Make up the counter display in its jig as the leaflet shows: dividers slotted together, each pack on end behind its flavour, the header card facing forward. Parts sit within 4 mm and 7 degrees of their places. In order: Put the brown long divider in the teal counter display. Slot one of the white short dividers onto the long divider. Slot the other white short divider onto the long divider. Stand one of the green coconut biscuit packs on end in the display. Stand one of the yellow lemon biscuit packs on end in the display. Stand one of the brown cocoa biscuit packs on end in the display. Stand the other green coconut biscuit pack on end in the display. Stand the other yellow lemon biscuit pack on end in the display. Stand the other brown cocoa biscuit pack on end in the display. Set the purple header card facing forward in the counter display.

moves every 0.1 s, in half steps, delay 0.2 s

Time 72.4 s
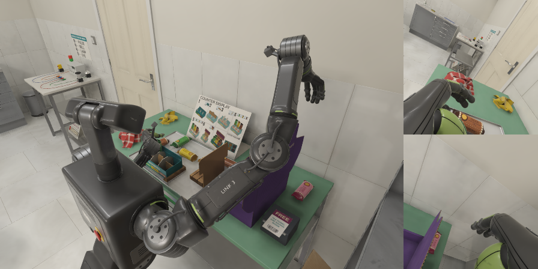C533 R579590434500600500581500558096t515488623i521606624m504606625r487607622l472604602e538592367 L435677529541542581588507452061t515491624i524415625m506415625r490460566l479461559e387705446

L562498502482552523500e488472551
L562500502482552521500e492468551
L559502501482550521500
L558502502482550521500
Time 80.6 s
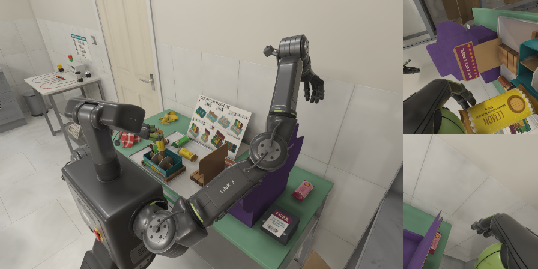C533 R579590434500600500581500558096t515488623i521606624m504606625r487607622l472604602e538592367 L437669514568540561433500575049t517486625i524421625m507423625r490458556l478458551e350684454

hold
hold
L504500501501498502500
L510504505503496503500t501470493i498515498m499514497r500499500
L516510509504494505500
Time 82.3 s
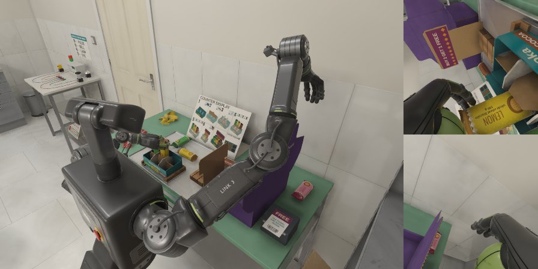C533 R579590434500600500581500558096t515488623i521606624m504606625r487607622l472604602e538592367 L441687517543542580413496549049t516486625i524421625m506423625r490457556l478458551e353693443

L503528497502490499500
L499522496t500470493
L497512497
L499504498500500500500
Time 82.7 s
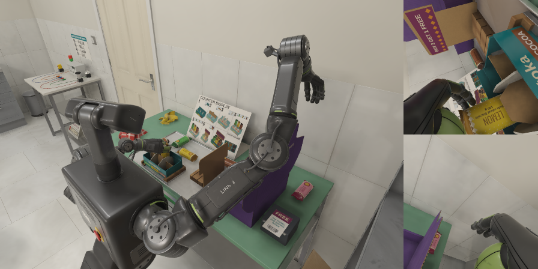C533 R579590434500600500581500558096t515488623i521606624m504606625r487607622l472604602e538592367 L442694517531542585407496536049t516486625i524421625m506423625r490457556l478458551e355697437

L499500498
hold
hold
Lt501484498i500508499m500507498
Lt501500500i500501500m500501500
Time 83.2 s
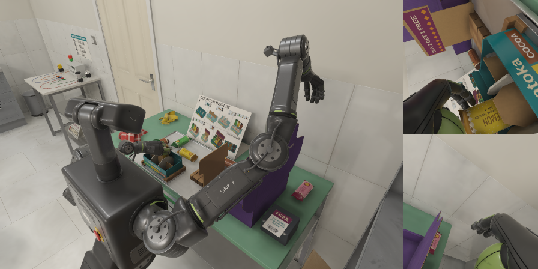C533 R579590434500600500581500558096t515488623i521606624m504606625r487607622l472604602e538592367 L442695517531542585407496536049t515486625i524421625m506422625r490457556l478458551e355697437

Lt500502500i500498500m500498500
Lt500503500i500496500m500496500
Lt499503500i500495500m500495500
hold
Li499500500r500501501l500501501
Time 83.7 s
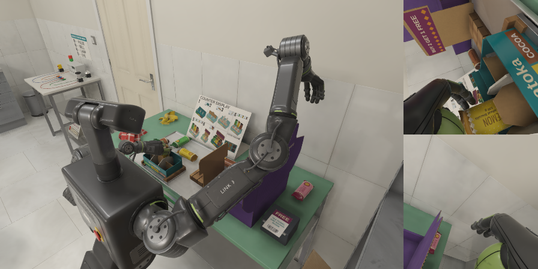C533 R579590434500600500581500558096t515488623i521606624m504606625r487607622l472604602e538592367 L442695517531542585407496536056t515489625i524418625m506420625r490457556l478458551e355697437

L499496498t500500499i500501500r500501504
Lt500499500l500501504
L499496498t500498500r500501507l501501503
Ll501501506
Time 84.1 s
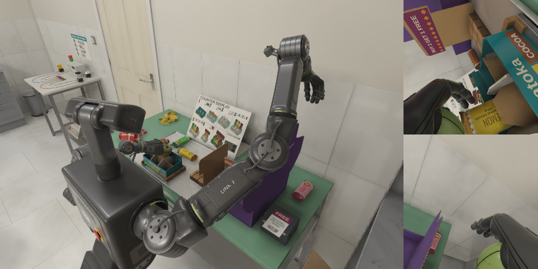C533 R579590434500600500581500558096t515488623i521606624m504606625r487607622l472604602e538592367 L442695517531542585407496536059t515491624i524417625m506417625r490458559l478459552e355697437

L499496498r500501505
L499492498r500500502l500501504
L499486498r500500501l500500502
L499474496r500500501
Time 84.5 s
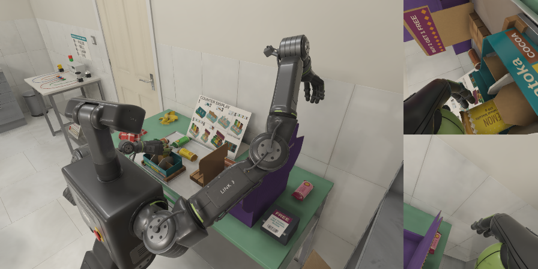C533 R579590434500600500581500558096t515488623i521606624m504606625r487607622l472604602e538592367 L442694517531542585407496536058t515490625i524417625m506417625r490459565l479461558e355697437

L499460496
L499446498
L499432498e506488538
L499426498e508484544
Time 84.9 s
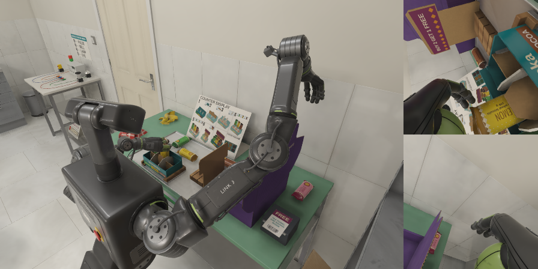C533 R579590434500600500581500558096t515488623i521606624m504606625r487607622l472604602e538592367 L442687517531542585407496536058t515490625i524417625m506417625r490459566l478461559e355695441

L501426497e505478547
L499438498e503478541
L499456496
L499474496
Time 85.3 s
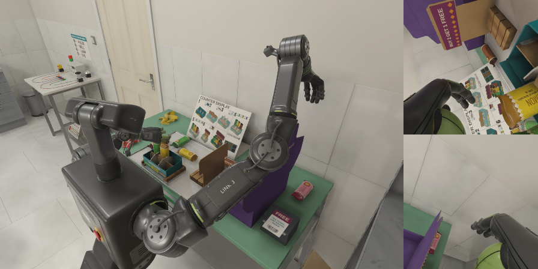C533 R579590434500600500581500558096t515488623i521606624m504606625r487607622l472604602e538592367 L442673517531542585407496536058t515489625i524417625m506417625r490459566l478461559e356692448

hold
hold
hold
hold
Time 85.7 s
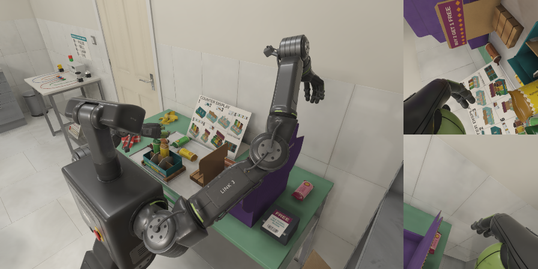C533 R579590434500600500581500558096t515488623i521606624m504606625r487607622l472604602e538592367 L442669517531542585407496536058t515489625i524417625m506417625r490459566l478461559e356690452

hold
L502498499
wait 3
B501504500
B502515500
